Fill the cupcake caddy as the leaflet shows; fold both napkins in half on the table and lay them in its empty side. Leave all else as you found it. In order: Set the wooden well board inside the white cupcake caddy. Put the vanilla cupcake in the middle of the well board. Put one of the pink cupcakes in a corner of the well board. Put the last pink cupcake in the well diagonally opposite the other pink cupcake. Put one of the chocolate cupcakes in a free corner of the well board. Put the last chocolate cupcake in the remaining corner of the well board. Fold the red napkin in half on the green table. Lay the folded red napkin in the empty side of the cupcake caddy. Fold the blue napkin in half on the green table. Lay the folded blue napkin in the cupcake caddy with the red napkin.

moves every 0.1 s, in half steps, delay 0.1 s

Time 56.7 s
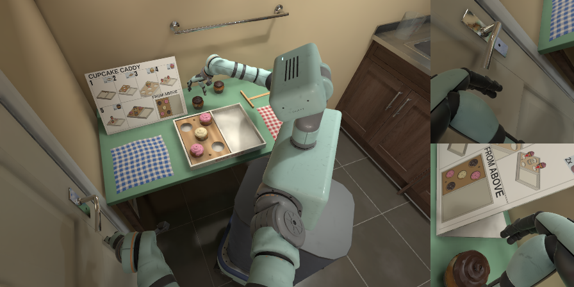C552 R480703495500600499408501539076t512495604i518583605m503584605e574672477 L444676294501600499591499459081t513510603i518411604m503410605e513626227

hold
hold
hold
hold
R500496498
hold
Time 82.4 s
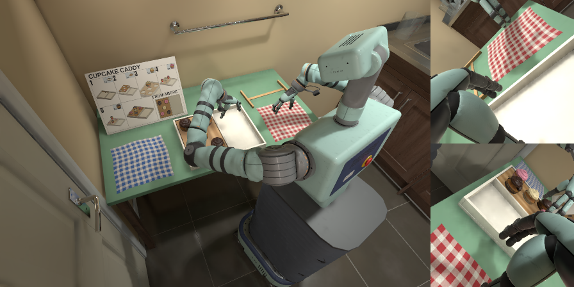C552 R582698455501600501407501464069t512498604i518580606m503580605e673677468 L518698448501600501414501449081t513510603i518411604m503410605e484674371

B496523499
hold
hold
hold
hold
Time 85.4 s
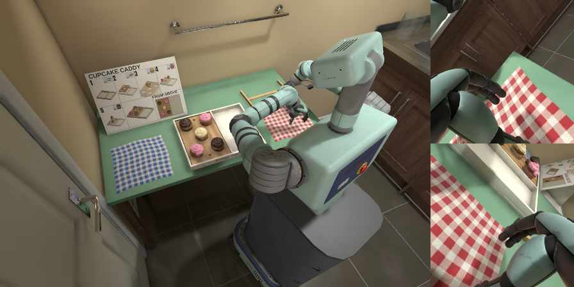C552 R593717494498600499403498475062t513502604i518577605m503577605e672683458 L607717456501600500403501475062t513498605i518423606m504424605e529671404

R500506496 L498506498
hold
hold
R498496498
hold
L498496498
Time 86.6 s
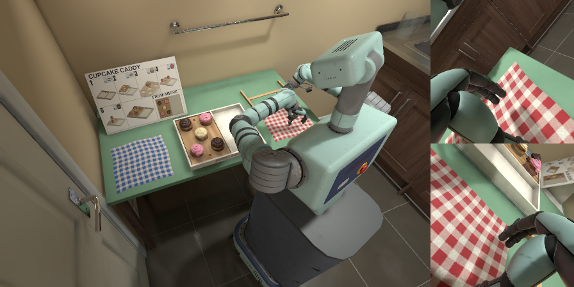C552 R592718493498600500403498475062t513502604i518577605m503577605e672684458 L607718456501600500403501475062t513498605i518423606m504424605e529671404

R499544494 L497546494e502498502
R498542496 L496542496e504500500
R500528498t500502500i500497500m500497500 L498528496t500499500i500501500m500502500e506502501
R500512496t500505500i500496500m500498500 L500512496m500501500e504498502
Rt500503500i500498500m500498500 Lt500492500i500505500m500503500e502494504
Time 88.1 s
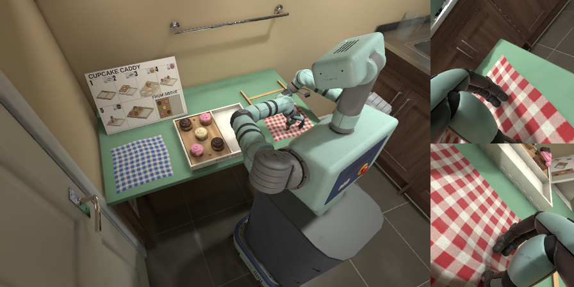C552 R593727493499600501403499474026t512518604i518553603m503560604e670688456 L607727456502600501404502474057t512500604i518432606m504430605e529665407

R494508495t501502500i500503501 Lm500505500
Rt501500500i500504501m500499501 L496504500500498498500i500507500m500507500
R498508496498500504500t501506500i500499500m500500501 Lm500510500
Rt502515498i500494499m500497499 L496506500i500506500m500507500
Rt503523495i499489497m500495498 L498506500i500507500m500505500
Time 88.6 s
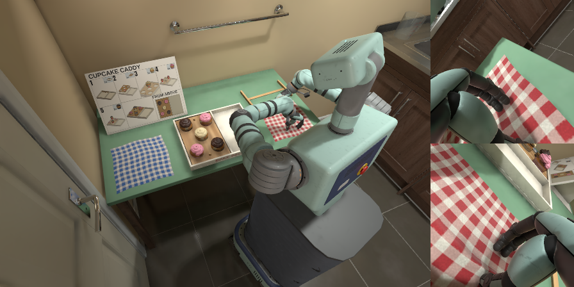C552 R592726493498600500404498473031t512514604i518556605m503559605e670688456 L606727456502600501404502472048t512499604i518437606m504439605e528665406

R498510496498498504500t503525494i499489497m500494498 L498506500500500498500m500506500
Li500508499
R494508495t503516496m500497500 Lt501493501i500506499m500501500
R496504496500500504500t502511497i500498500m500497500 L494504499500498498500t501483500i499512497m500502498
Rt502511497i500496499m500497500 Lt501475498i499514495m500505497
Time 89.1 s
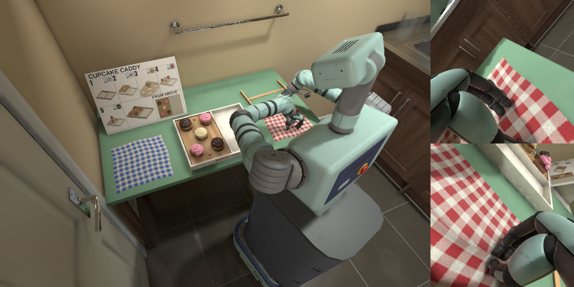C552 R593727493497600499404497472004t513532601i517545602m503552603e670689455 L606727456503600501404503472040t513498604i518447605m504445605e528665406

R498502498498498502500i500494499m500496500 L498504498502500496500t501474498i499512496m500507498
R498502498498498504500t502512496 Lt501475497i500508497m500506499
R500502498t502512496i500493498m500497500 L504504498501500494500t501476496i500507499m500506499
R500502498500500504500t502513495i500492497m500497499 Lt501479495i500506499m500506499
Rt502513495m500497499 L504502498502500496500t501483496i500507499m500507499
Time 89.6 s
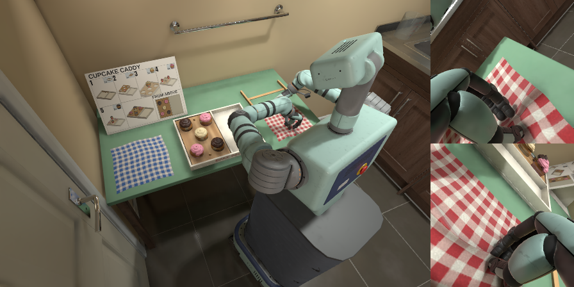C552 R593727493494600499404494471000t513534602i517545603m503548603e671689455 L606727456505600501404505471004t514474602i517462601m504455602e527666406

Rt502514495i500491496m500497499 Lt501489497i500506499m500507499
Lt501489497i499507498m500506499
Ri499490496 Lt501487496i498509498m500506500
Rm501497499 L498502498t501486496
L498502498t501484495i499510495m501505499
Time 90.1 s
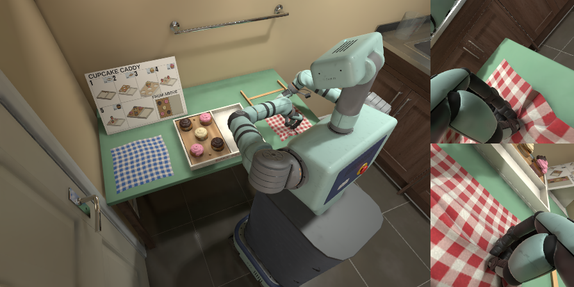C552 R593727493494600499404493471000t513534602i518545604m503547603e671689454 L606727456506600502404506471000t513469602i517465603m503463602e527667406

Ri499489496m500496499 Lt502486496i498510495m501506499
Rt502514494
Lt503486495i498511494
Rt502515494 Lt503485494
Ri499489495
Rm501496499
R500500498 L498496498
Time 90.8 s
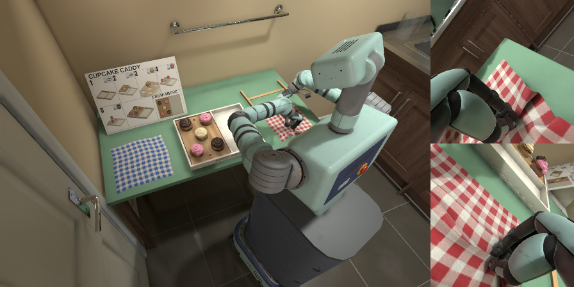C552 R593727492493600498404493471000t513534602i516545604m503547604e671689454 L606727456506600502404506471000t511468602i517465603m503466603e527667406

R500494498 L498490498
R498486498t503516494i501488495m500496498 L498482500e498484504
R498474498 L500474498e497474508
R500462496 L501464494
R500460496t503516493m500496498 L501462494
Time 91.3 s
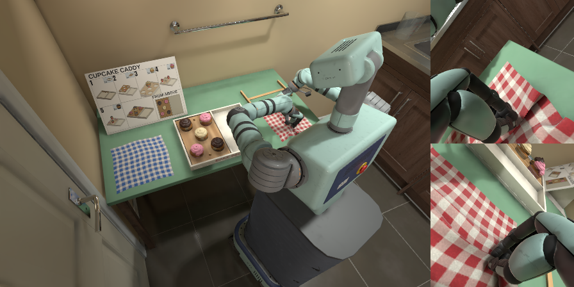C552 R592722492494600498404494472000t513534603i516546605m504546604e672687456 L606722456506600502404506471000t511468602i518465603m503466604e525662407

R500474498i501486494 L500474496
Li499508496m501500498
hold
Rt501517493i497487495
Lt503493498i500504498m500499499
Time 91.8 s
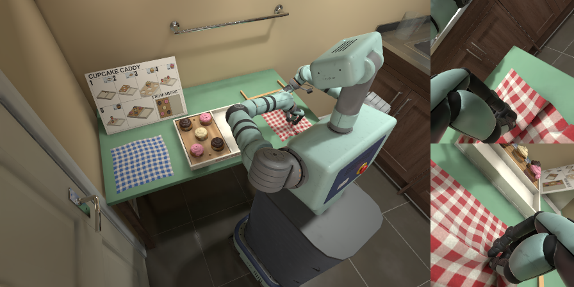C552 R593719493494600498404493472000t512536602i519543604m504545603e672685457 L606719456506600502404506471000t511468602i516463603m504463603e525660407

Rm500496499 Lt502502501i502498501m499496501
R500498496t504516493i500487494m500495499 L500498496t501504501i502497501m499496502
hold
Ri498487494m500495498 L500498496m500499501
Rt504515493i495492496m500494497 Lt502492498i500503499m500503499
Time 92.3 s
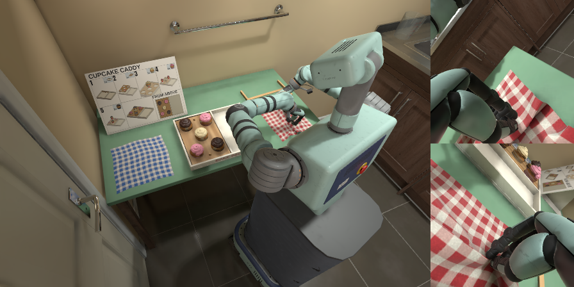C552 R593720492494600498404493471000t511537602i521539603m503546605e673686456 L606719456506600502404506471000t511472603i518463604m503459605e525660407

Ri495493497 Lt503484494i499507496m500506497
R500496496i497491496m501494497 Lt503484494i499508496
Ri500489495 Lt502495498i499502499m501501499
Ri498490495 Lt501505501i501497501m501498501
Lt502505501
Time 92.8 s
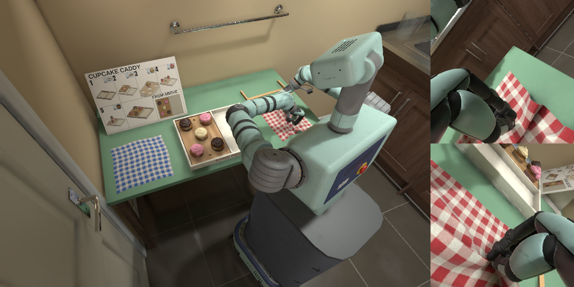C552 R593719492494600498404493472000t510537602i517540604m503546605e673685456 L606719456506600502404506471000t511468602i517461604m504461604e525660407

Lt501504501
Lt501499500i500501500m500501500
Lt501490497i499507497m500503498
R498500498500502498500 L502496498500502502500t500504501i501484502m500487500
R498508498501504494500 L508498499497504506500t500511502i501482502m500481502
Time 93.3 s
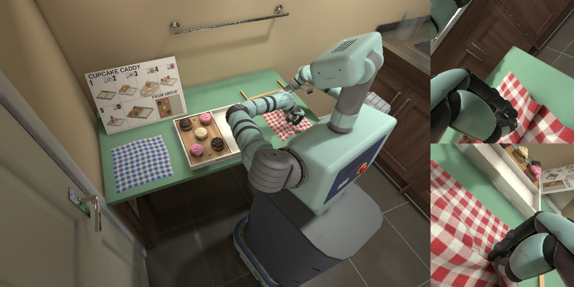C552 R593720492494600498404494472000t510537602i518540604m503546605e673686456 L606719456505600502404506472000t512469602i519459605m504459604e525660408

R500512498503506492500 L512500501497506508500t500517502i500477501m500480501
R500514496 L514504501t500518501i499480499m500483500
R500512496t505512495i499493496m500495498 L510506499t501514500i498485499m500485499
R498504498500500498500t503498500i500506500m500506500 Lm500490500
R498498498t503479503i500519502m500517501
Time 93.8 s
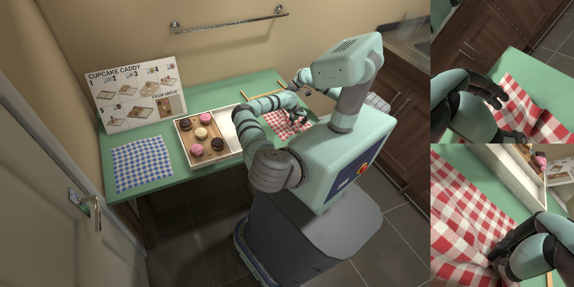C552 R593724492498600499403498475000t510538602i518541604m503547605e672686456 L609721457502600500403502475048t513491604i518430605m504431605e530660408

Rt503470503i500528502m500520501 Lt500501500
Rt502473501i500525500m500516500
Rt500486500i500514500m500510500
hold
Rt500499500i500501500
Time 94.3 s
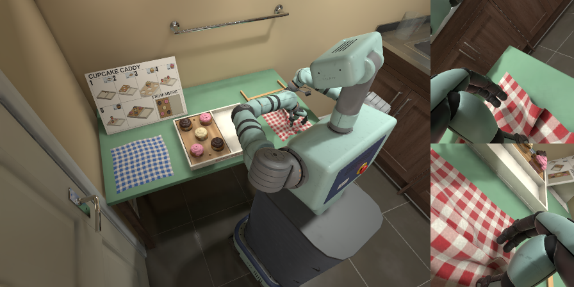C552 R593724492498600499403498475050t512508605i518571606m503570606e672686456 L609721457502600500403502474050t513492604i517429605m504430605e530660408

hold
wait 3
R487504493 L498514498500500502500
R477514490500500498500 L498530498
R483516492 L498530496500500502500
R494514495t500502500i500498500m500498500 L498520496t500498500i500502500m500502500
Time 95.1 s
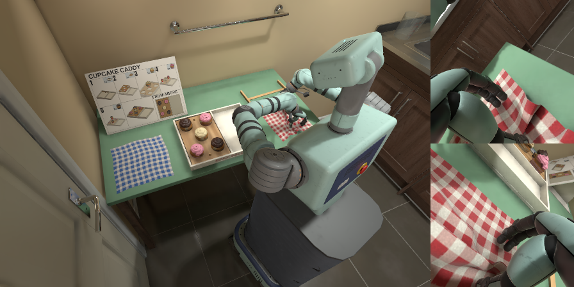C552 R590726491499600499403499474050t513508605i518571605m503570606e669688456 L609726457501600500403501475050t513492604i517429605m504430605e532663408

R500510496t500506500i500497500 L500510498t500495500i500503500m500501500
Rt501514499i499492499m500497499 Lt500497500m500502500
R500510498500498500500t502522497i499488499m501494499 Lt500495500i500503500m500501500
Rt502525496i499487498m501492499 L498504500500498500500t501486499i500508500m500504500
Rt502526495i500488498m500493499 Lt502477497i500513499m500506499
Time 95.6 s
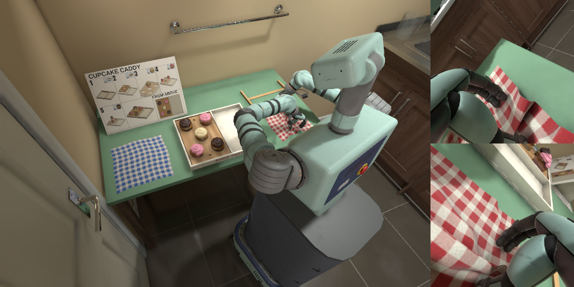C552 R590726491499600500403500474041t512511604i517564605m503565604e669688456 L609727457500600500403500474049t512492604i517431605m503430605e532664407

Rt502522495i500487498m500493499 Lt502476496i500515498m500507499
R504508500t501511497i500488498m500493499 Lt502479495i500515497m500507499
Rt500503500m500495500 Lt501487496i500516497m500508499
R508508501500498498500t500499502i500490499 L498504498t500492498i500514497m500507499
R506508499t500499501m500498500 Lt500495499i500511498m500506499
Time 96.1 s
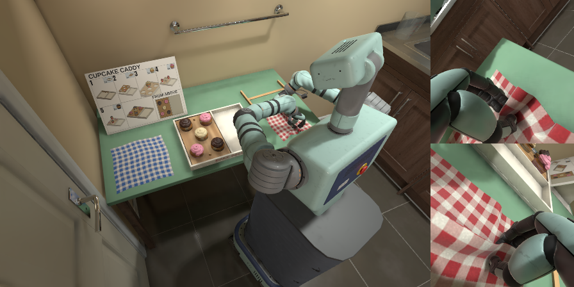C552 R589727491498600499404498474010t514535600i517559604m503555603e669689456 L609727457501600500404501473009t514465599i518445603m503441603e532664407

Ri500489498m500497500 L496502500500498500500t500497500m500505500
Rt500502500i500488498m500497500 Lt500496500i500505500m500507500
Rt501506498i500486497m500497500 Lt500495499i499506499
Rt501507497i500485496m500497499 Lt500494498i499507498m500507499
R508508499500498498500t501507497i500484496m500496499 Lt500493497i499508497m500505499
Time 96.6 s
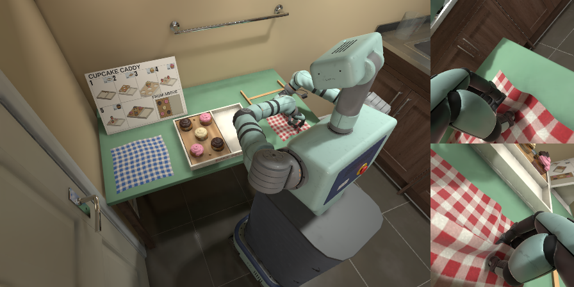C552 R589727491497600499404497473004t514537600i517557605m503551603e669689456 L609727457502600500404502473001t514463600i517451603m503448603e532665407

Lm500504500
Rt500504499i500489497m500497500 Lt501491497i500509497
Rt500505499i500488497 L498502502500498500500i500510497m501504499
R506506501502498498500t500506498i500487496m500496499 Lt501490496
Rm500495498 L498502500i499511497m500504499
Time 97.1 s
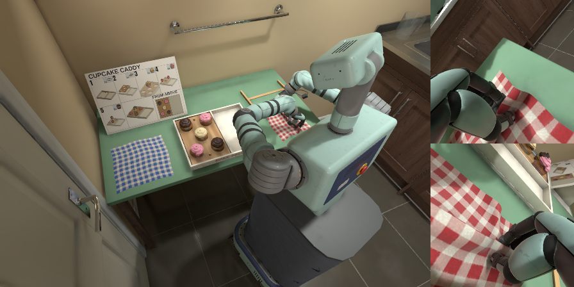C552 R589727491497600499404497472000t515540600i518552604m503550604e669689456 L609727457502600500404502472000t514463601i518451604m504451604e532665407

R506506499t500507497i499486495 L498502500t501489495i499511496
L498502502502498500500m500504499
Lt501488495i500512495m500504498
Rm501495498
Lm500504498
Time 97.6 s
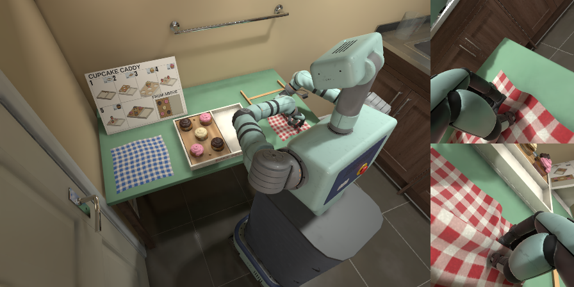C552 R589727490497600500404497472000t514540600i517552605m503549604e669689456 L609727457503600501404503471000t514463601i518452604m503452604e531665407

hold
Lt500487495
hold
R504502500 L498498498
R504498500 L498492498t500487494m500504498
R504488500 L500484498i498513495
R502476498t500508497 L500474498
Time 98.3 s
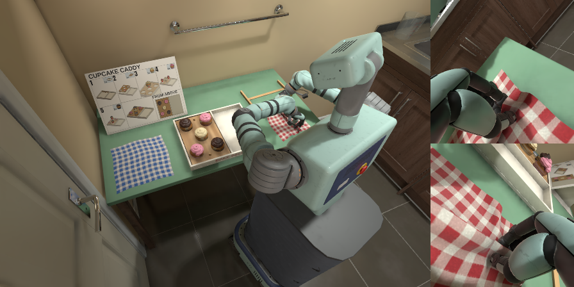C552 R590726491498600499404498472000t515539600i517551605m504549604e670688456 L608726457502600501404502471000t515463602i518451605m503453603e530663408

R500464496 L498464496m501504499
R498460496i500487496 L498460496
R500474496t500509496e495494506 L498474496
R500490498i500486495m500494498 Lt501486494i500514495
Rt500510496 Lm500504498
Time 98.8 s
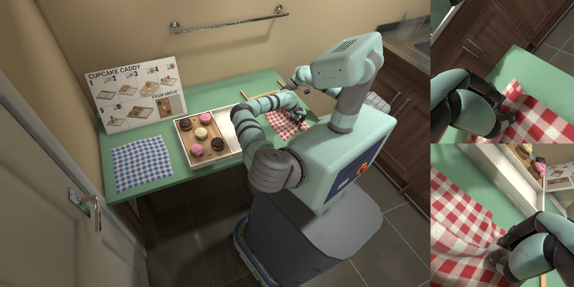C552 R590719491498600500404498472000t515538601i517550605m504548604e670685458 L608719457502600501404502471000t514463602i517451605m504453604e529659408

hold
Rt500511495m500494497 L500496496t501485493m500505498
L500496496i499514494
Ri499486494
hold
hold
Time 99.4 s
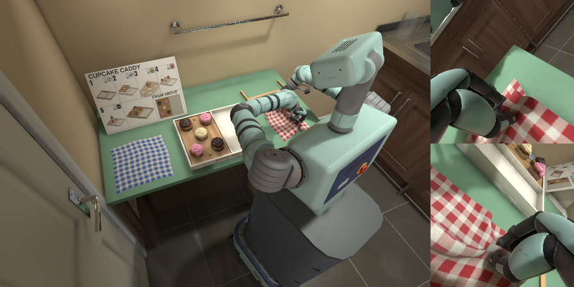C552 R590720491498600500404498472000t515538601i517550605m503548605e670685458 L608719457502600501404502471000t513463602i515452605m504454604e529659408

hold
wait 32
R506470499 L494470495500500502500e495470506
R512442501t500510496i500487495m500495498 L491442493t501486494i501513495e487446509
R514428505500500498500t500508497i500488496 L487430491500500502500t501488495m500504499e481444506
R512428505 L485430488i501512496m500503499
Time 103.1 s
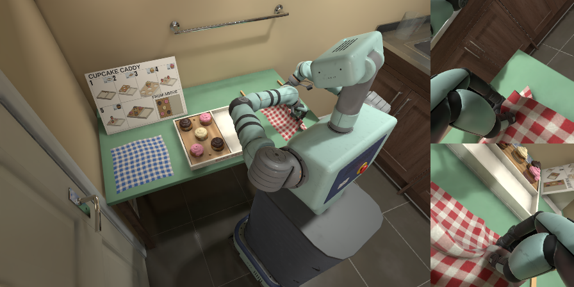C552 R592712492498600500404498472000t515538601i518550605m503548605e672682459 L607712457501600501404501471000t513464603i516452605m504454604e527653409

R498452500500500498500t499507497 L475452487498500502500t501489496
R480480494500500498500i499489496 L463482486i501511496
R463512488t499507497 L453512485
R449532483t499507498 L445534482m500504498
R444542480 L442542480
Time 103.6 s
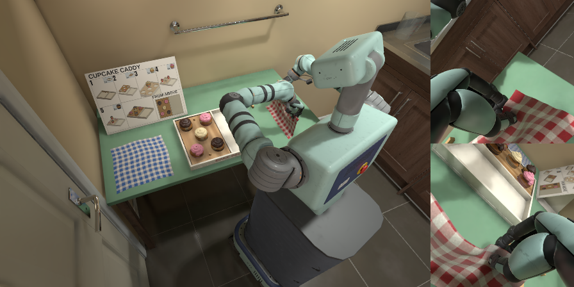C552 R585708490500600500404500472000t515537602i518550605m503547605e668679463 L596708453500600500404500471000t515464603i518452606m504454604e515648407

R442542478 L442542480
R444540478 L446540480
R448538481 L448540481
R453536483 L451538483e468522479
R457534486 L457534486t500489496m500503499
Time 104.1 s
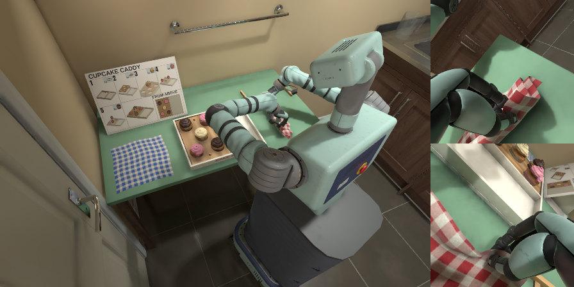C552 R571720486500600499404500472000t515537602i518549605m503546604e656687463 L581720449500600500404500471000t515464603i518453606m503454604e504655400

R463530486t499501499i499496498m501501500e461526490 L463530486t499497498i499504498m500498500
R469524487t498488502i499506500m500510501e467522491 L469526489t498510501i500493500m500489501
R483512490t498479502i500514500m500515501e480512494 L483514492t498520501i500485500m500485501
Rt499480502i500515501m500514501 Lt499520501i500484500m500486500
Ri500509500m500509500 Li500490500m500492500
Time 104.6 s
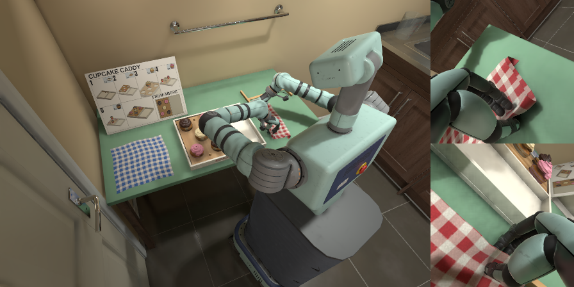C552 R564726484500600500404500472027t513520604i518560605m503560606e650691461 L575726447500600500404500471027t513480604i518440605m503440605e500659397

Rt500495500
Lt500502500
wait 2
L498496498
hold
L500496498
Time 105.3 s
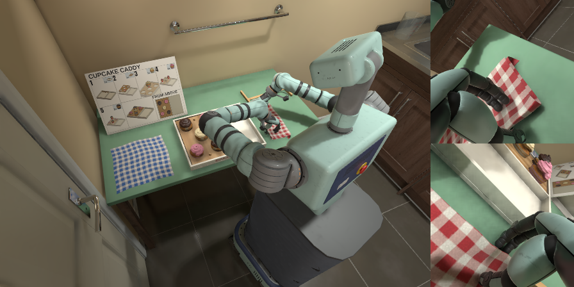C552 R564726484499600500404499472036t513515604i518564605m503564605e650691461 L575726447500600500404500471036t513485604i518437605m503437605e500659397

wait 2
R500484498 L500484498502502500500
R500470498500502500500 L500470498502504500500
R500466498 L500468498
R500472498500502500500 L500472498500502498500
R500482498 L500482498500502498500
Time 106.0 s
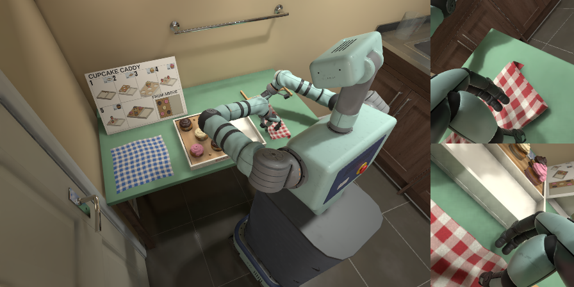C552 R564721484499600500404499473036t513515604i518564605m503564605e651689463 L575720447500600500404500473036t513485604i518437605m503437605e499656397

R500492498500502500500
hold
hold
R491512493 L493512493
R483526490500500502500 L485528490
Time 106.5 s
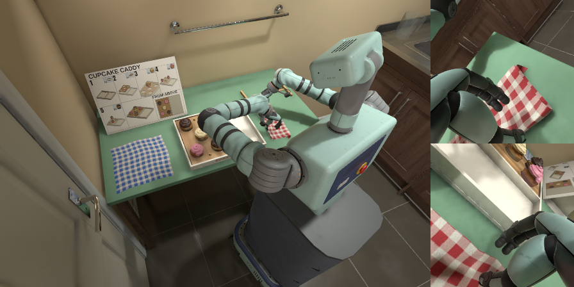C552 R564720484499600500403499474036t513515604i518564605m503564605e651689462 L575720447501600500404501474036t513485604i518437605m503437605e499656397

R483526492 L485530490
R488522495 L491524493
R494518495 L496518496
R500514496t500502500i500498500m500497500 L500514496t500497500i500502500m500502500
R504510498t500506500i500497500m500498500 L502506498t500495500i500503500
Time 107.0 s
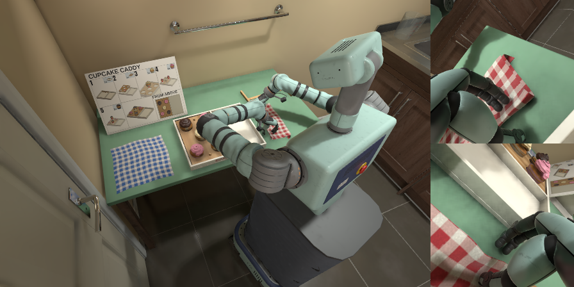C552 R561726483498600499403498474036t513515604i518563605m503564605e648692460 L572727446501600500404501473036t513485604i517437605m503437605e498661395

R504510500500498500500t500503500i500498500m500498500 L502506500500500500500t501489498i500507499m500503499
R504510502t501503500i500498500m500499500 L504506500t502482497i500511498m500505499
R506510503t501509499i500495499m500496499 L504506500t502481496i500511498m500505499
R506508501t501503500i500496500m500496500 L502504500500498500500t501485496i500511498m500506499
R506508501t500503501i500496500m500495500 L502504500t501488496i500511497m500506499
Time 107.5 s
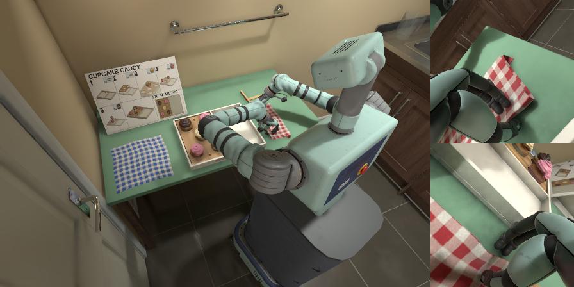C552 R562726483499600500404499473026t513520604i518558605m503560605e649692461 L574727446502600501404502473012t514468601i517446604m503443604e499662395

R504508500t500499500i500501500m500501500 L502502500i500509497m500506499
R504508498500498502500t500504499i500497499m500499499 L502502500t500494498i500507498m500505499
R504508498t500499501i500499500m500498500 L502502500500500500500t500494498i500507498m500504500
R506508501t500501502i500497501m500496501 L504500500t500493498i500508498m501503500
R506506501498500502500t500495502i500498501m500496501 L504500500t500492497i500508498m501503500
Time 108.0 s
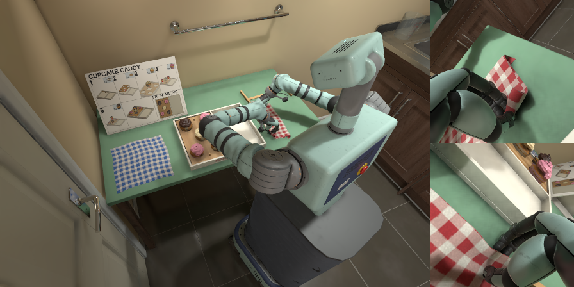C552 R563727483499600500404499472020t513523603i518555604m503557605e650692460 L574727446502600501404502472000t514463600i518451603m503450603e500662395

R506508501i500496500m500495500 L506502501500500500500t500491497i499509498m500503500
R508508501498498502500i500494500m500494500 L506500501t500490496i499509497m500503499
R510508501500498502500t500503500i500496499m500498499 L506500501500498498500t500489496i499509497m500503499
R510506501500500502500t501511497i500492497m500496498 L508500501t501488495i500510496
R510506501500500502500t501518494i499488495m500494497 L508500501
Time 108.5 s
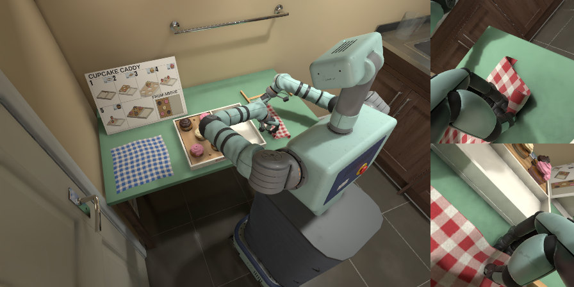C552 R564726484497600500404497472009t513528603i518549605m503550605e651692460 L575727447503600501404503471000t514464601i517453604m504454603e500662396

R504502498t502516494 L506498501
R500498498i500492497m500496499 L502494498m500502499
R500492498i500491496 L502488498t500488495
R502484498t502512495i500490496m500497499 L500482498t500488495i499511496m500502500
R502474498 L500474496t501488495
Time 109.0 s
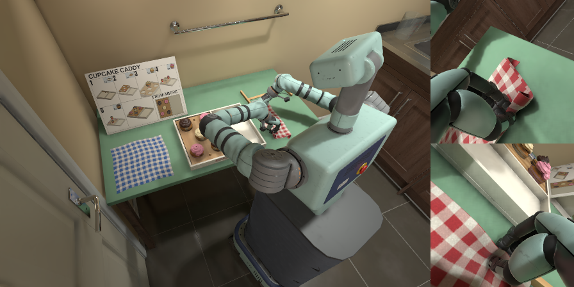C552 R565726484497600499404496472000t513535601i518546604m503544603e652691460 L576726447503600501404503471000t514463601i518452604m504455602e500661396

R500468496t501512495i499489496 L500470496m500503499
R498470496m501497499 L500472496t501488495i498512495m500503499
R498474498t501513495e493496505 L500476496
R500484498i499488495 L500484498
Rm500497499 Lt502488495m500503499
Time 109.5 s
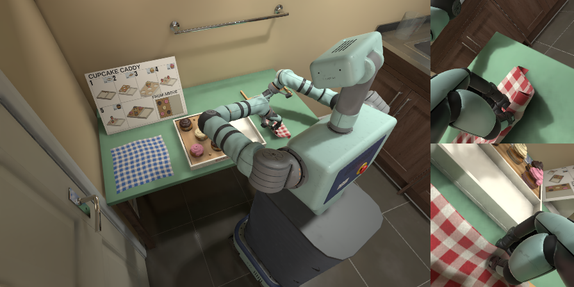C552 R565720484496600499404496472000t513536602i517546604m504544603e652689462 L576720447503600501404503471000t513462601i518452605m504455603e499657397

Rt502514494 Li499513495
Rm500496499
Ri500487495 L498498496t502487495
Lt502487494m500504498
Rt502515494m500496498 Li500514494
Lt502486494
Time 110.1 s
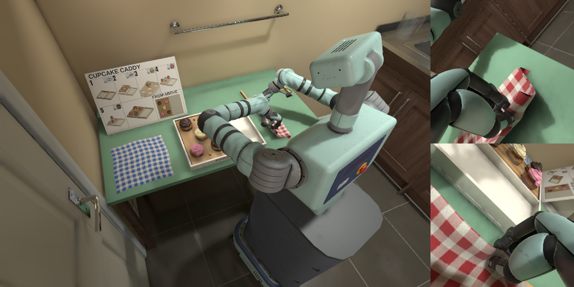C552 R565719484496600499404496472000t513536602i519544605m504543604e653689462 L576719447503600501404503471000t513462602i518452605m503455604e499657397

Ri497488495m500495498
Rt502516493
Ri497487494
Ri499486494
Li497514494
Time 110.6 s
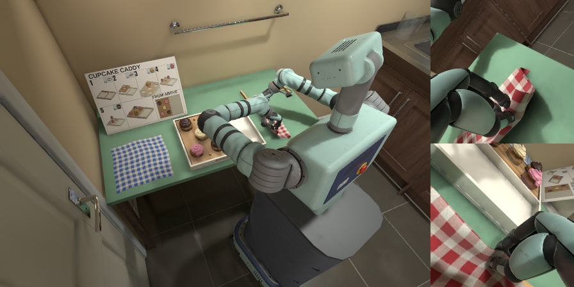C552 R565719484496600499404496472000t510536603i514544605m503543604e653689462 L576719447503600501404503471000t513462602i520453605m503456603e499657397

Rm501494497
hold
hold
R500492498 L500492498
R500470498t504515493i502487494m500495497 L500470498t503488495i500513495m501504499e496478502
R498444498t504514494i502488495 L500444496t503489495m501503499e492460503
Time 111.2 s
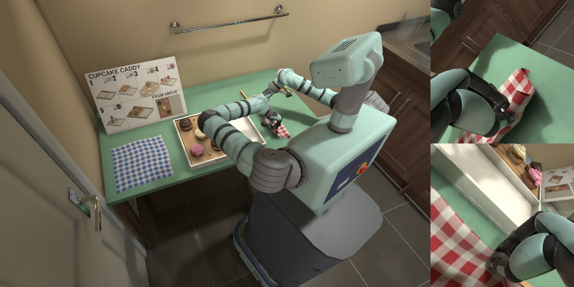C552 R565718484496600499404496472000t511535603i515544605m504543605e653688463 L576718447503600500404503471000t512462602i517452605m503456603e498655397

R498422496t503513495i501489495m500495498 L500422496t502490495i499512495e490450501
R498408496 L500408496t502490496e490444501
R492402495498498500500t502512495i499490496m500496498 L492404495i499511496e486442495
R483406492 L483408492500498500500t502491496m500503499e481446488
R457422486500496500500 L463424484500496500500i499511496e470454475
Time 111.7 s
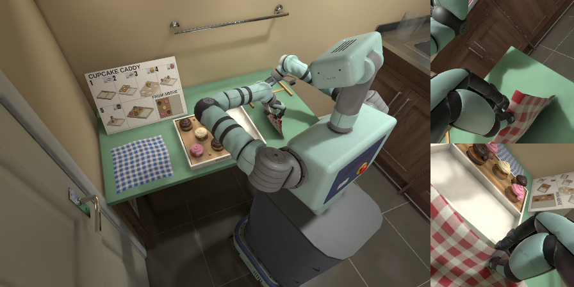C552 R565699484496600499404496471000t512535603i517544605m503543605e652678469 L576698447503600501404503471000t512462602i518453605m504456604e496642397

R434442475500494498500 L444444478500496502500
R419464470500494496500t502512496 L428466475498494502500
R413486469502494498500 L422488472498492502500
R416506472502492498500 L424508472498494504500t502491496
R428520473502494498500 L436520478498494504500
